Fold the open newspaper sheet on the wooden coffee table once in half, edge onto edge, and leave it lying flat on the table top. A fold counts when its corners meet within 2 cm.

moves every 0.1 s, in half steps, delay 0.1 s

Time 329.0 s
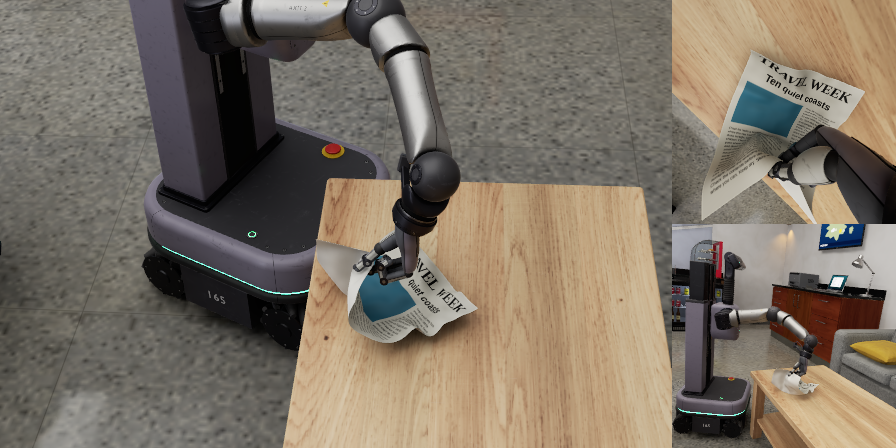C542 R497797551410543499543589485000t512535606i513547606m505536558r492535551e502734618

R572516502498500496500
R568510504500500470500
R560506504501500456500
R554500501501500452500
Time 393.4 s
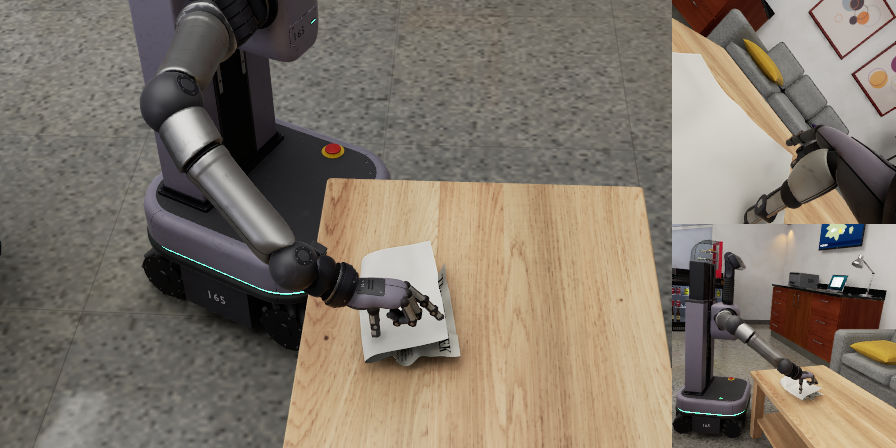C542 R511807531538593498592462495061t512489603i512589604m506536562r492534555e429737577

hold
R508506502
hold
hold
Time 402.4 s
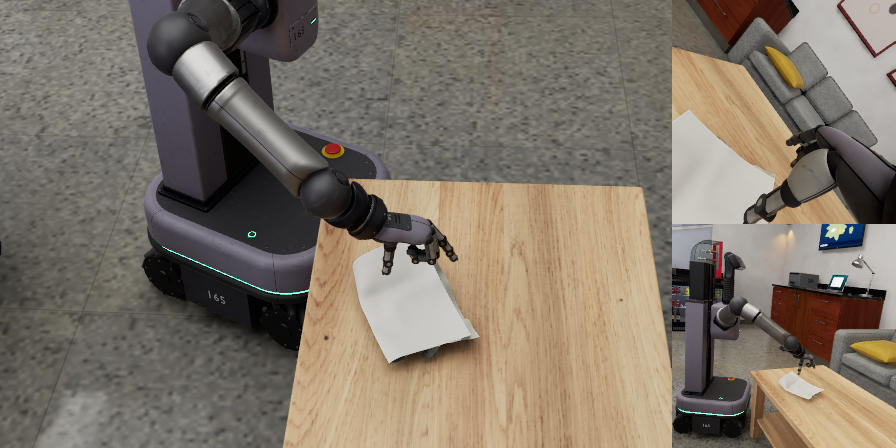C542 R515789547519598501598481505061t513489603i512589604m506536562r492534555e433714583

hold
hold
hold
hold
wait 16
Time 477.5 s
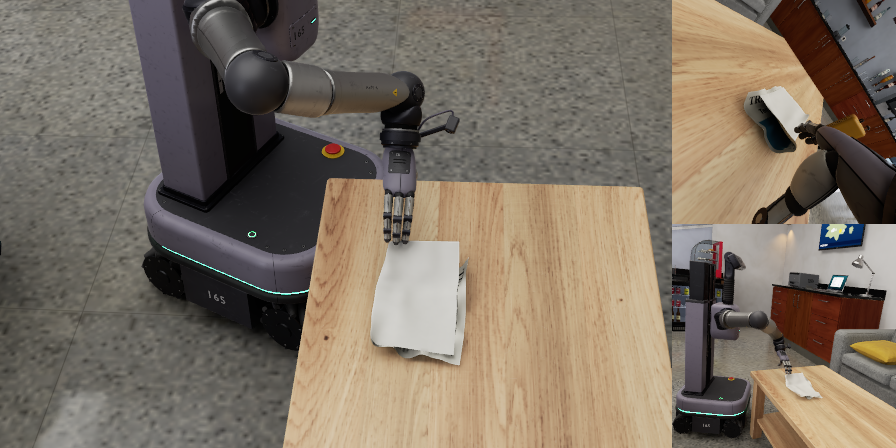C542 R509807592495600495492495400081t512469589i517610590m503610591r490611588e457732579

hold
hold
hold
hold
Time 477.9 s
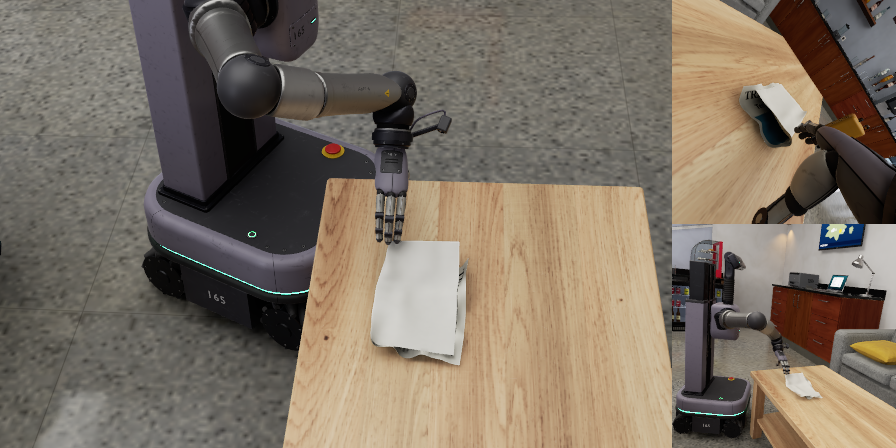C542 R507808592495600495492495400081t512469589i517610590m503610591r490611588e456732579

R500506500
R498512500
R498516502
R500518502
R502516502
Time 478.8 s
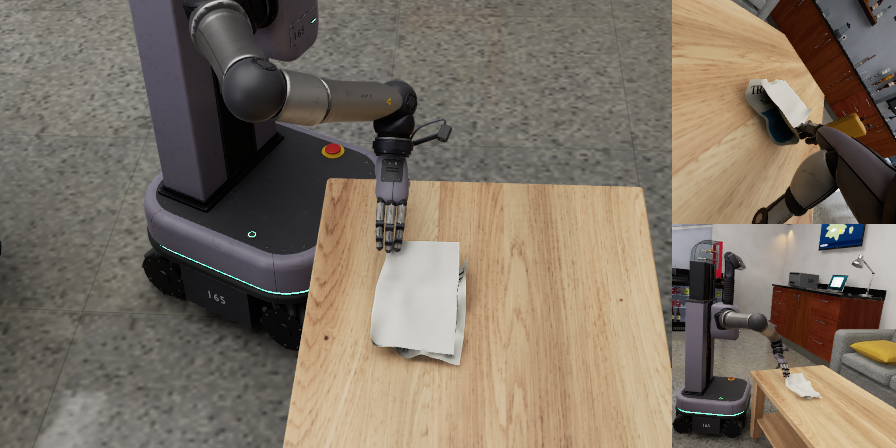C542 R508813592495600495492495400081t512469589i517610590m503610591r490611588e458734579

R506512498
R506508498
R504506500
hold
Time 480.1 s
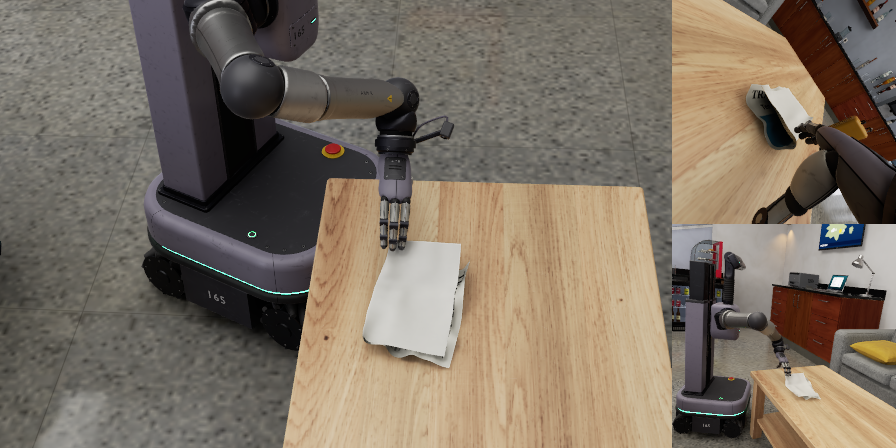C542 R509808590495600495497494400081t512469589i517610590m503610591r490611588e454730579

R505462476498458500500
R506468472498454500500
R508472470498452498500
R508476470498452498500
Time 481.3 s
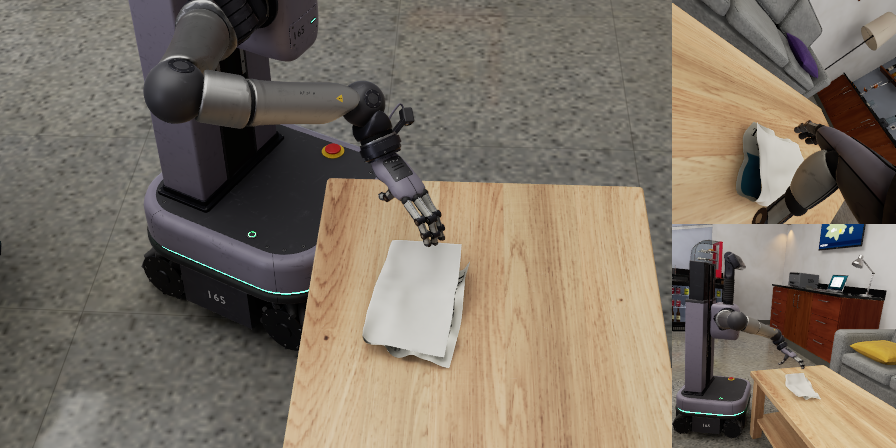C542 R513798577501600490561491421081t512469589i517610590m503610591r490611588e429732577

hold
hold
hold
hold
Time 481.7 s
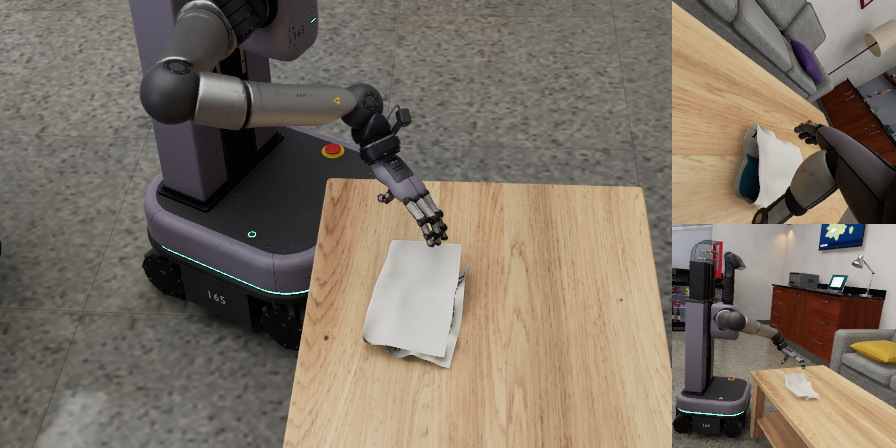C542 R513798577502600490563492423081t512469589i517610590m503610591r490611588e428732577

Ri500499501
Rt500504504i500495505m500497502r500499501
Rt501511510i501489510m500491508r500494506
Rt501516512i500481513m500484512r500486511
Rt501516510i500485509m500483511r500484511
Rt500511505i500489505m500487507r500489507
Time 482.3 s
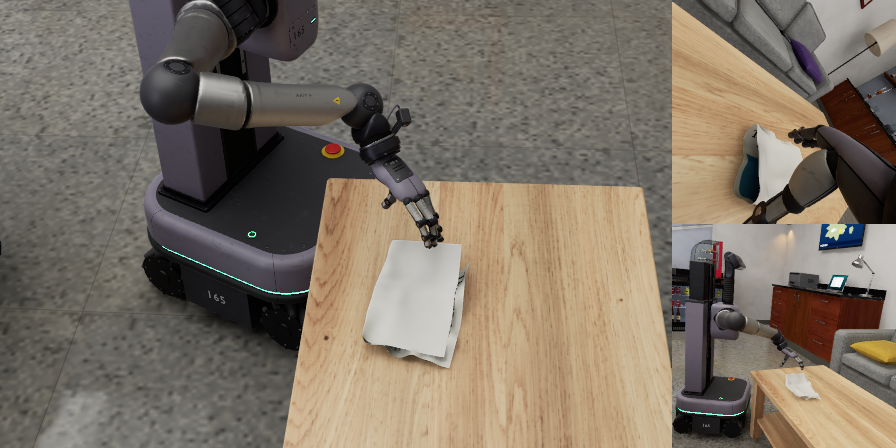C542 R513798577502600490563492422081t513485602i517592603m503594603r490597599e428732577

Rr500491505
Rt499503501
hold
hold
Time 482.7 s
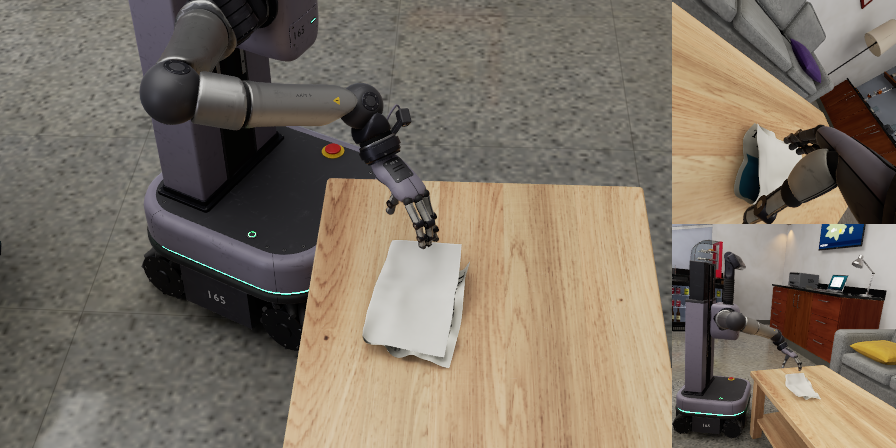C542 R513798577502600490563492422081t512490603i518589604m503589605r490590602e428732577

R500500498502494502500t500504501i500498501m500498500r500498500
R502500496504488504500t500509501i500491501m500490500r500490500
R504500494508478508500i500492501m500489500r500488500
R506500492509472513500t500506500m500495500r500496500
R506502492509466515500t500502500i500498500r500496500
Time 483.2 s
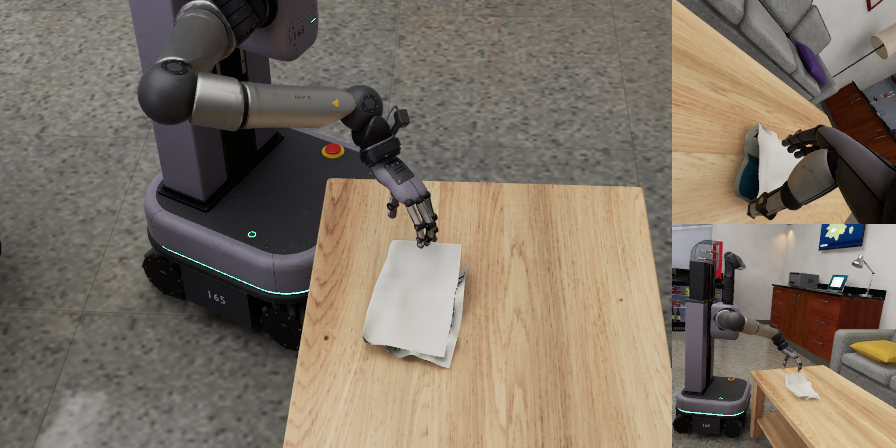C542 R513798576499600493569496427070t513498604i518581605m504580605r490580602e427732578

R504502492511464517500t500505501i500497501m500499500r500498500
R504502492511462517500t500502500i500497500m500497500
R507502490511462517500t500504500i500499500m500499500
R507502490511460515500t500507500i500497500m500499500
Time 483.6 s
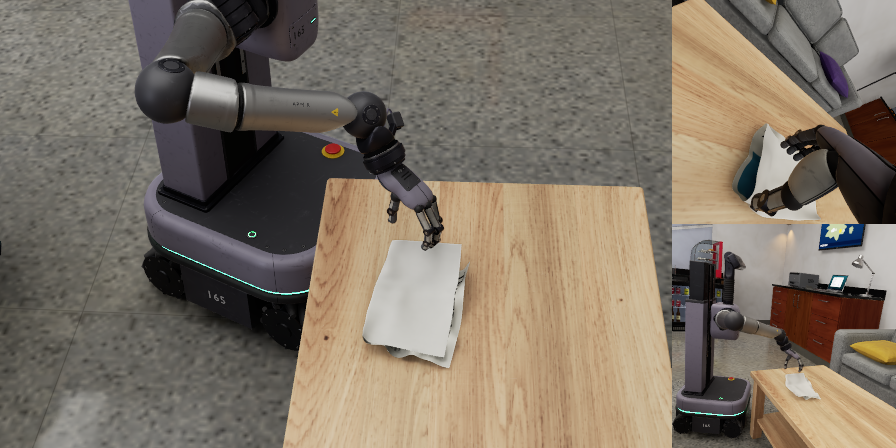C542 R514799575489599499583508445063t513502605i518578606m504579605r490578602e427731578

R507502490511462515500t500499500i500500499m500499500
R507500490511464515500
R506500492509468515500i500501500
R506506494509478519500e532494498
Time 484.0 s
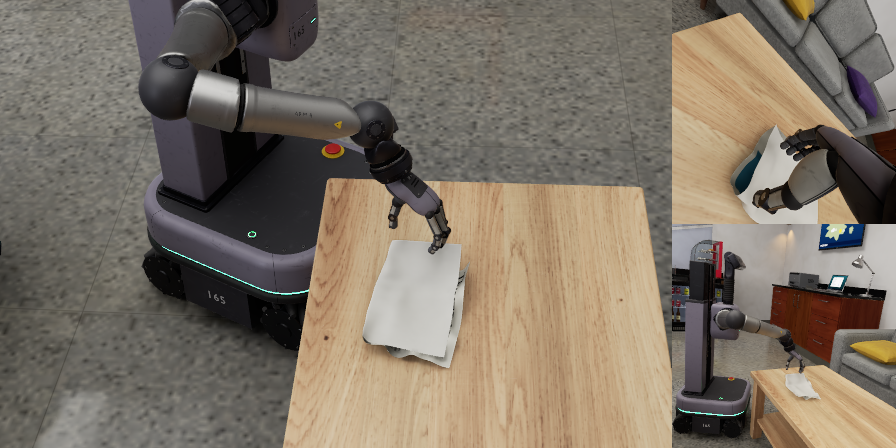C542 R515799573482598502591517462063t513502605i518577605m504578605r490578602e430730578

R506514496511488525500
R506520498510496531500
R506524498512498533500
R506526498512500533500
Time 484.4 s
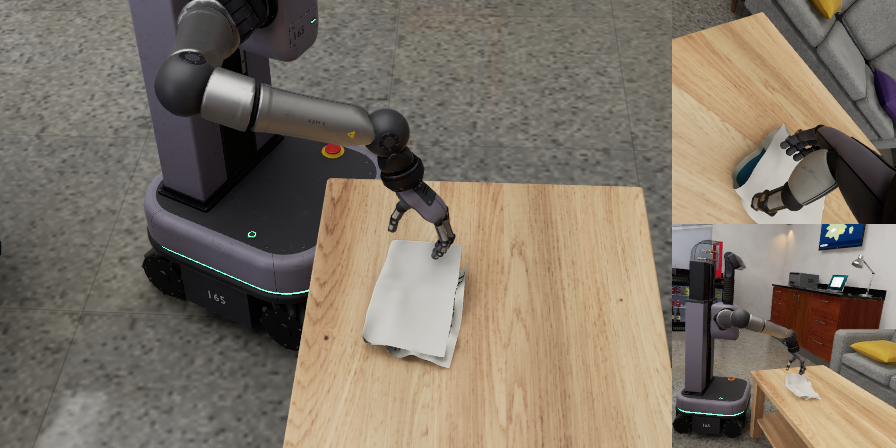C542 R515802572466594507589535470064t513502605i518577606m504578605r490578602e438728578

R506528498510500533500
R506528500510500533500
R506528500508500531500
R506528500508500527500
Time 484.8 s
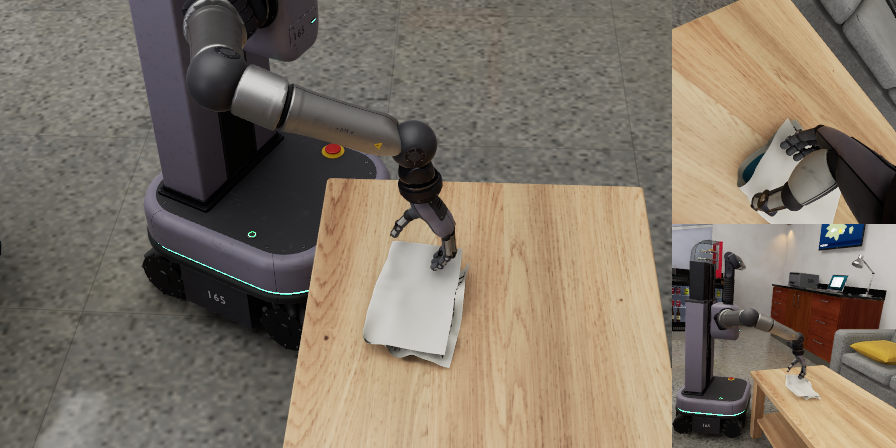C542 R515806572451586512582550473064t513502605i518577606m504578605r490578602e450728579

R506526500507500522500
R506522500505500516500
R504518500503500512500
R502512500
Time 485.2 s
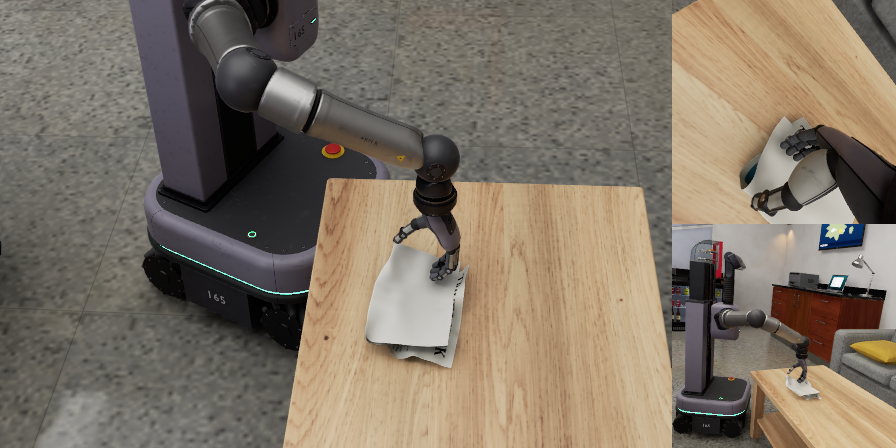C542 R516810572441579515575561475064t513502605i518577606m504578605r490578602e458730580

R500508500
hold
hold
R500500500500500500500
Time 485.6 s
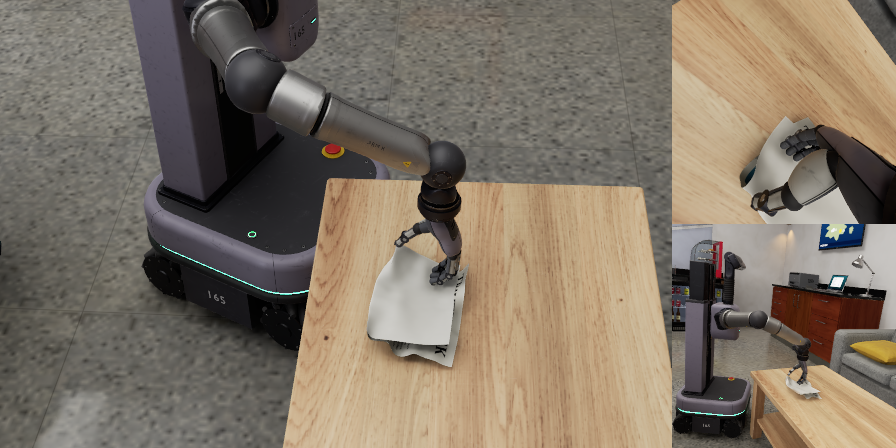C542 R516812572439578515574563475064t513502605i518577606m504578605r490578602e459731580

hold
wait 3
Rt501506500
hold
Rt501506500
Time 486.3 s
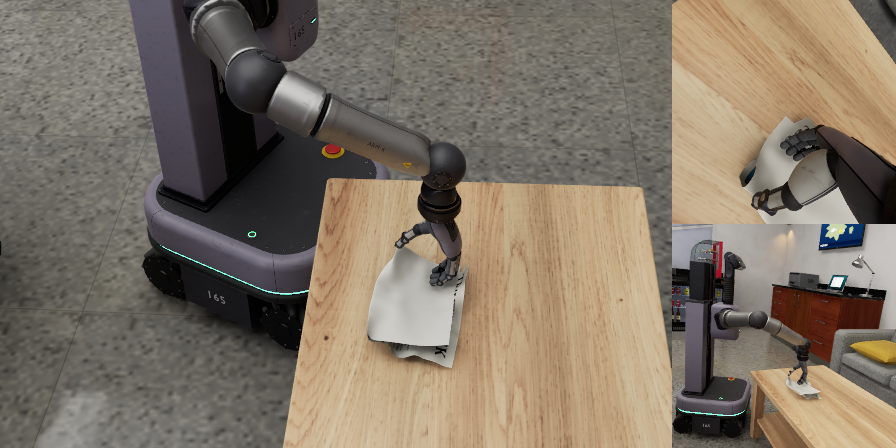C542 R516812572439578516574563476060t513506605i518577606m504578605r490578602e459731580

hold
hold
R500498502
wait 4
R500500502
R500502502
R498504502498500496500
R496506502497500490500
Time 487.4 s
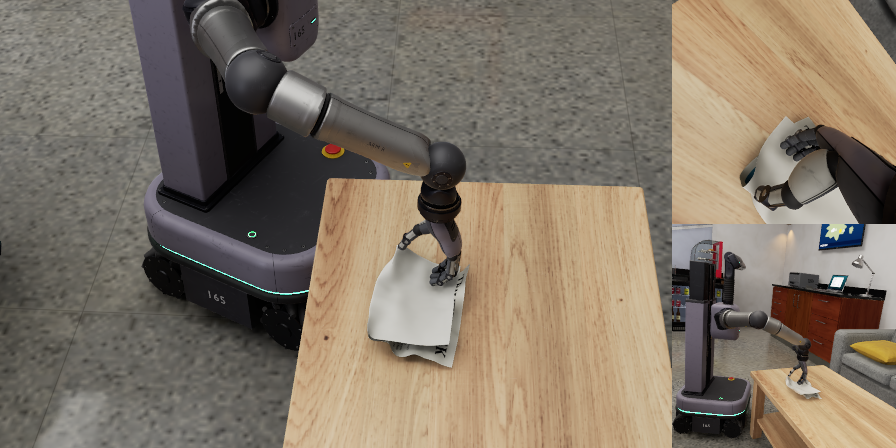C542 R516812572439578516574563476057t514508605i518577606m504578605r490578602e459731580

R492504504493500482500e459500490
R490504505491500475500
R488506505492500471500
R490506503490500471500
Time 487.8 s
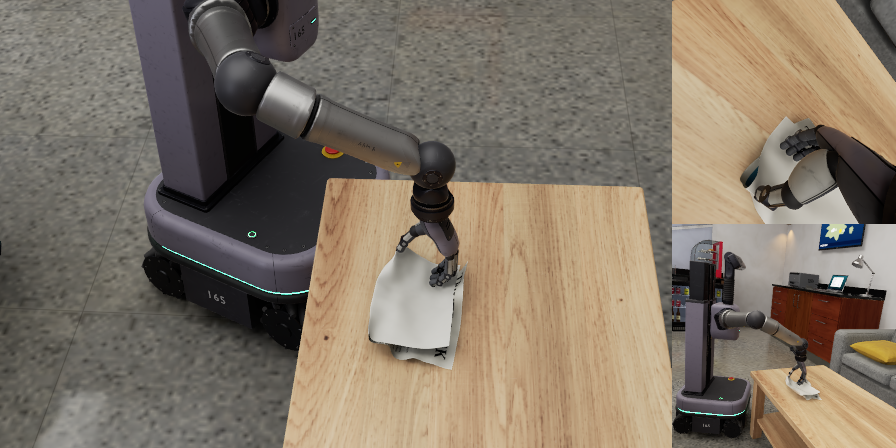C542 R515813572447584512580554473056t514508605i518577606m504578605r490578602e451731578

R490506505490500471500
R490508503490500471500
R490506503491500475500
R492506504493500480500
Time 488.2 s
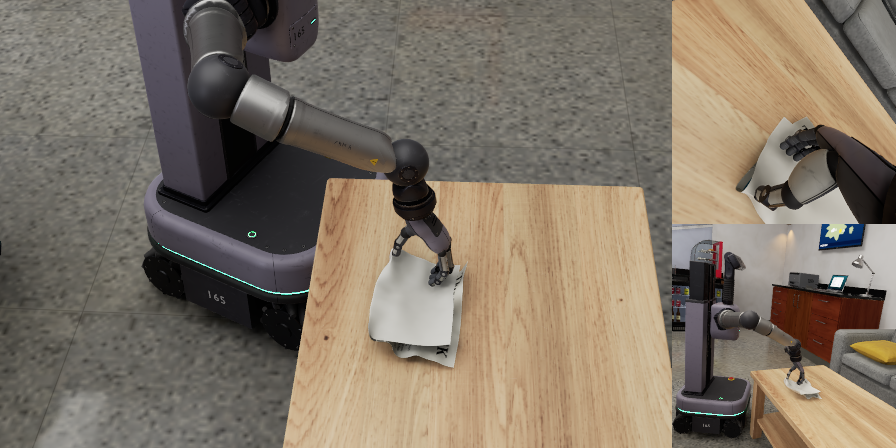C542 R514815573462592508588538471056t514508605i518576606m504578605r490578602e442731577

R496504504497500488500
hold
hold
hold
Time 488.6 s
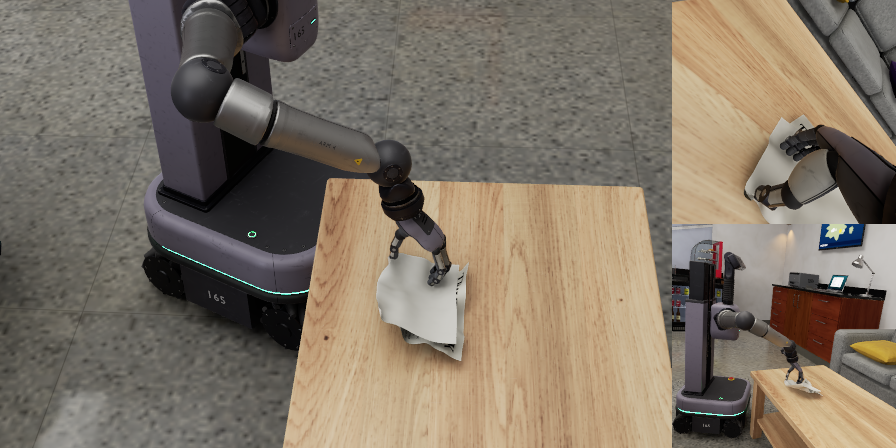C542 R514815573469595506590531470056t514508605i517576606m504578605r490578602e439731577

R500500500500500500500
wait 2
R502498500502500506500
R504498500503500512500
R506496498507500520500
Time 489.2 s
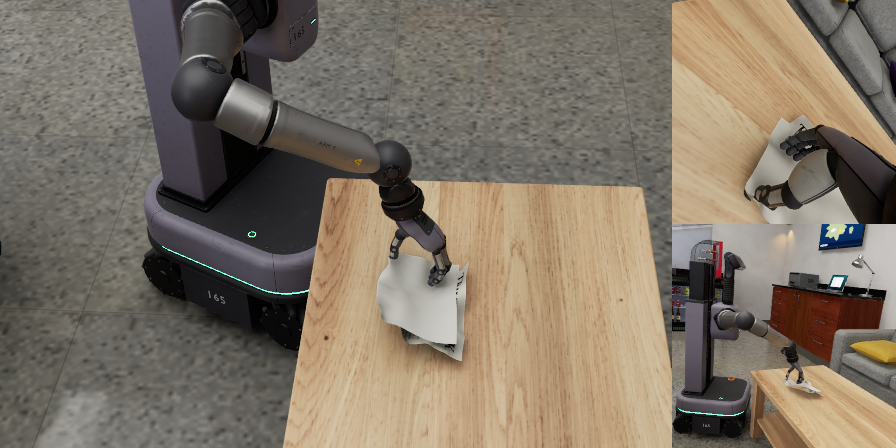C542 R514815573467594506589533470056t514508605i517576606m504578605r490578602e441731577

R508494498508500529500
R510492497510500533500
R512492499512500535500
R512490499512500537500
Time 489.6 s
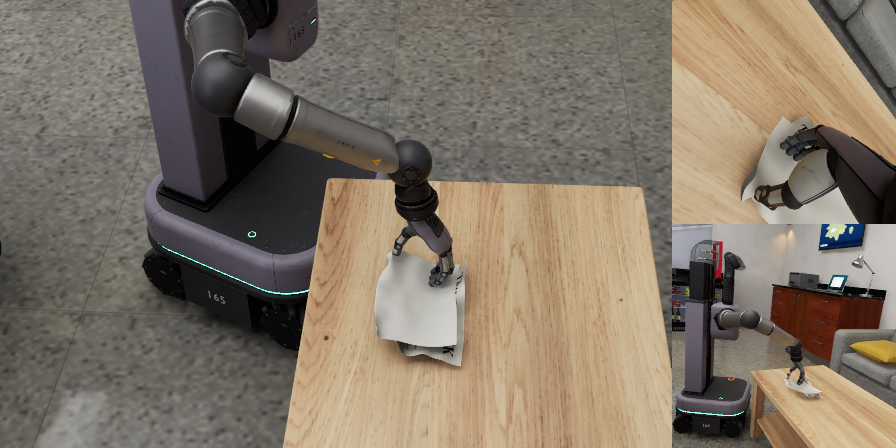C542 R515814572452587511583549472056t514508605i518576606m504578605r490578602e450730578

R512490499512500535500
R510492501
hold
R502496502502500504500
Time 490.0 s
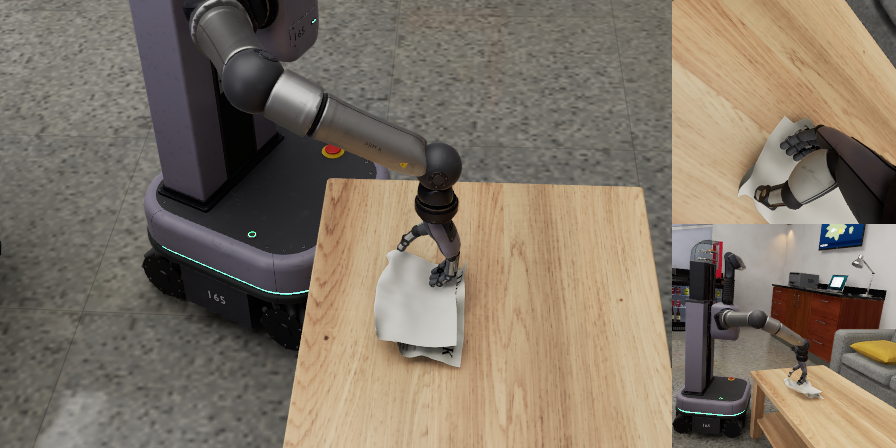C542 R516812572440578516574562475056t514508605i518577606m504578605r490578602e458730580

hold
hold
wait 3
R500490502t499490500i500504500m500503500r500503500
R502482502
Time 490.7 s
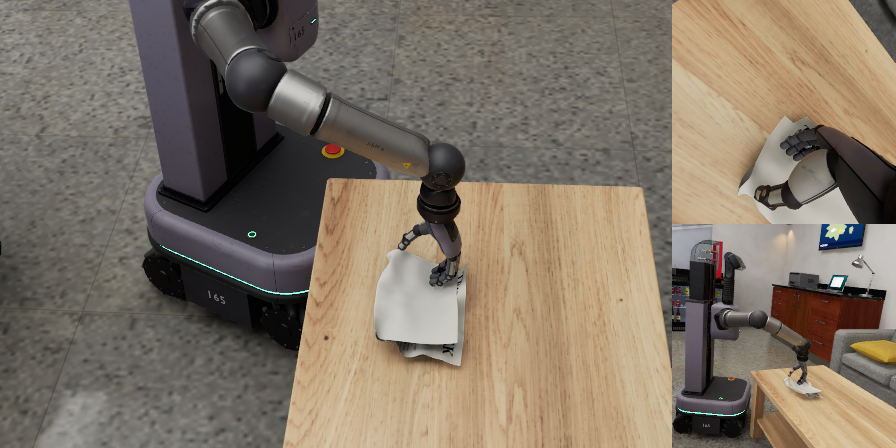C542 R516812572439578516574563476057t514508605i518577606m504578605r490578602e459730580

R502468502498498498500
R500456502496500492500
R496446502493502482500
R492442504490508473500
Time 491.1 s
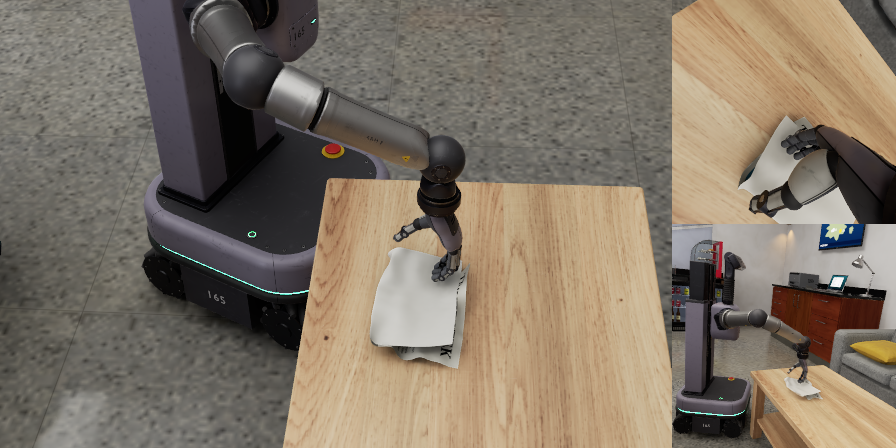C542 R516807572441580515576561475069t513499605i518581606m504580605r490581602e455727580

R490452503488518473500
R492466504485528477500
R496478502485536483500e462490498
R496484502485540485500e470490500
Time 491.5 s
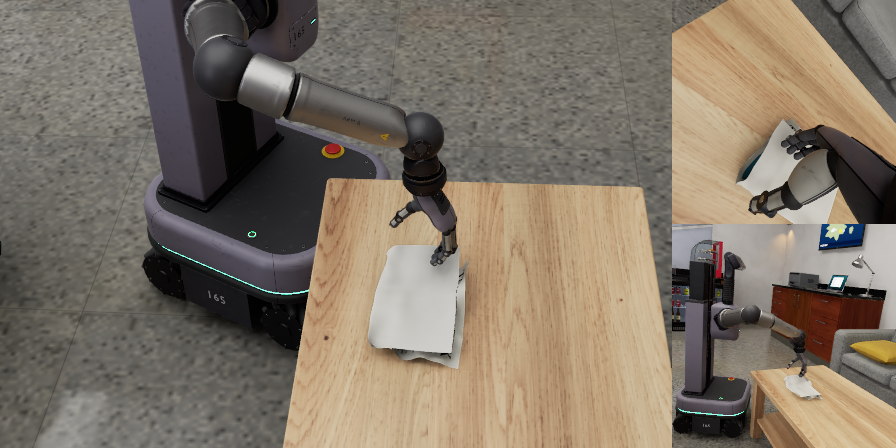C542 R515800573455588514580547463070t513499605i518581606m504580605r490581602e446723579

R496486502485540487500e476490501
R494488502485542487500
R494488502485542487500
R492490502485542485500
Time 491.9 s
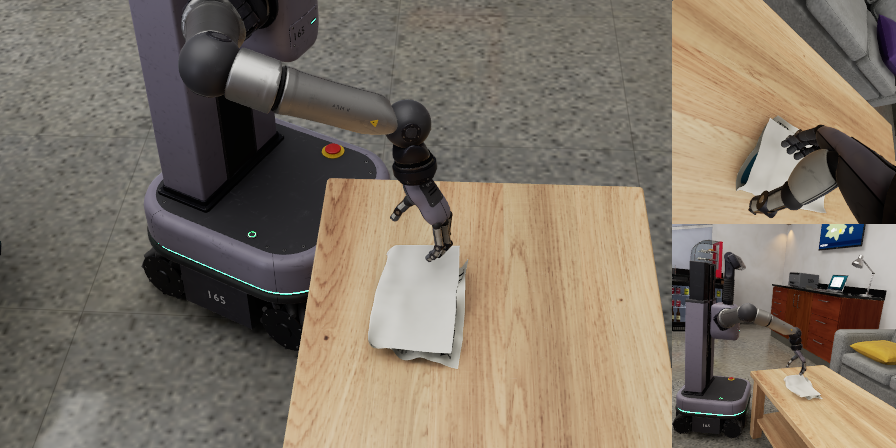C542 R515799573465592516572537441070t513499605i518581606m504580605r490581602e442721580

R492492502485542485500
R492492502485542485500
R490494501485542487500
R490496501485542487500
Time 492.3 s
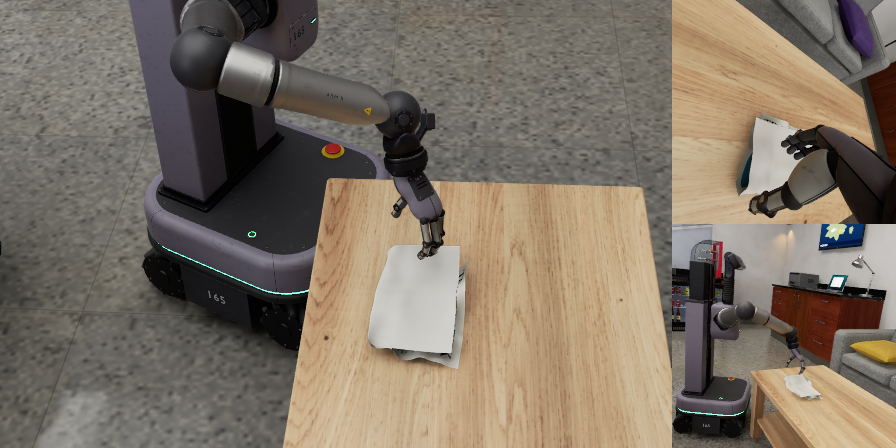C542 R514798573476596515558526423070t513499605i518581606m504580605r490581602e440720580

R488498503485542487500
R488500503485542485500e496500500
R488500503485540487500e498502500
R488502501487536487500
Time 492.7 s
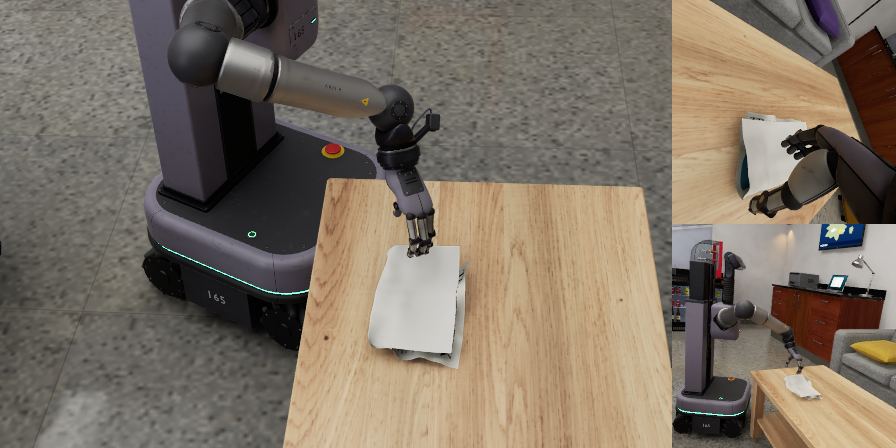C542 R512797573487599511540515410070t513499605i518581606m504580605r490581602e439719580

R490502501488528491500
R494500502492522494500
hold
R498500502
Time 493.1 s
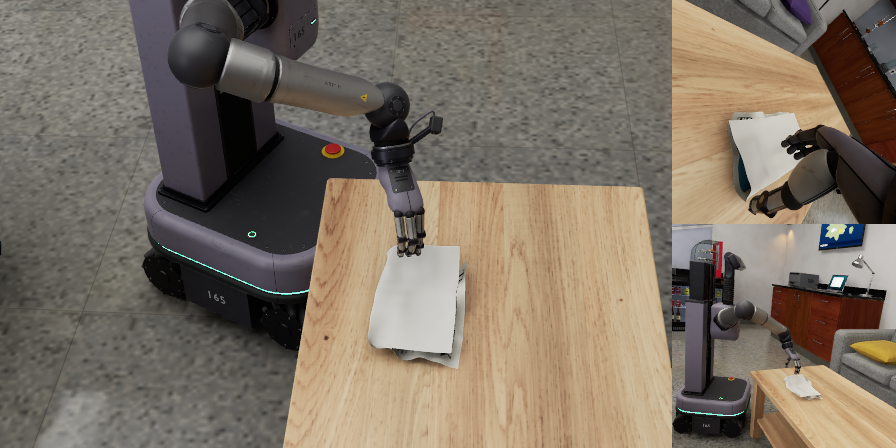C542 R511798573494600506525508403070t513499605i518581606m504580605r490581602e440719581

R500500502498502500500
R500498502
R500498502
hold
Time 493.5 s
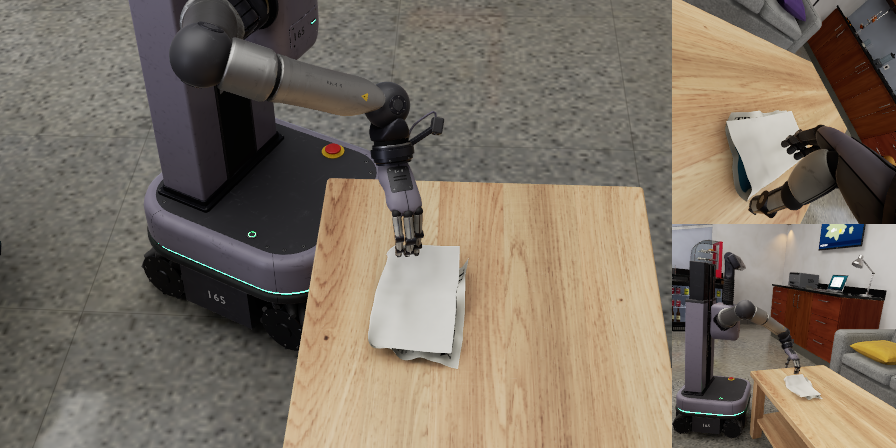C542 R511798573494600506524507403070t513499605i518581606m504580605r490581602e441719581

Rt501507500i500505499m500505500r500505499
Rt501512501
Rt501511501m500505500r500505499
Rt501509500i500503499m500505499r500504499
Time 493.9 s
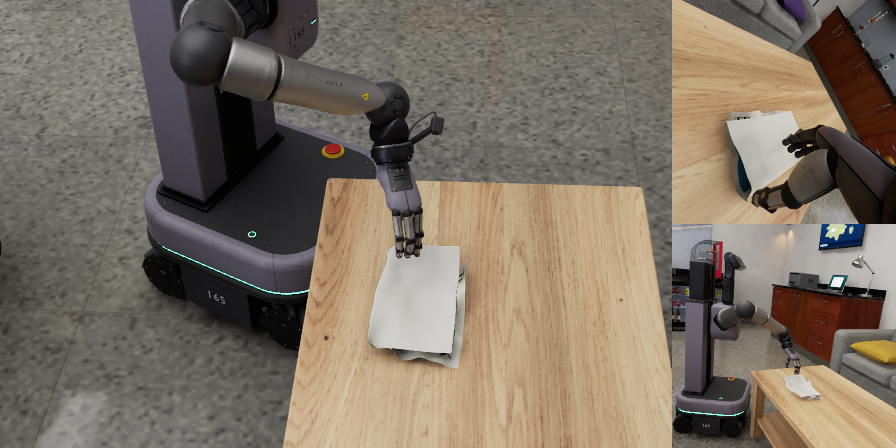C542 R511798573494600506524507403065t514508606i518585605m503585605r490586601e440719581

Rt501506499m500505499
Rt501505500m500505499r500502500
Rt501504499
Rt501503500m500503500r500501500
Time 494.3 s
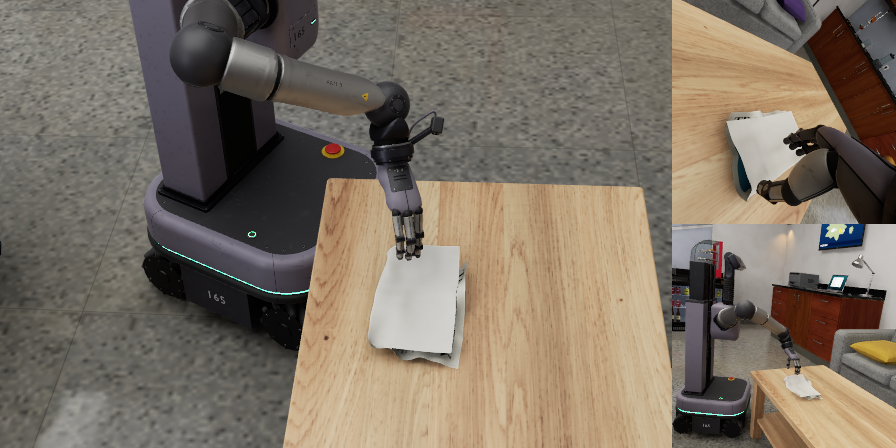C542 R511798573494600506524507403061t515516605i518587604m503592604r490590601e440719581

Rr500502500
Rt500501500m500502500
Rm500502500
Rm500502500r500502500
Rm500502500
Rr500502500
Rr500502500
R500498504496506500500
R502496508492514500500
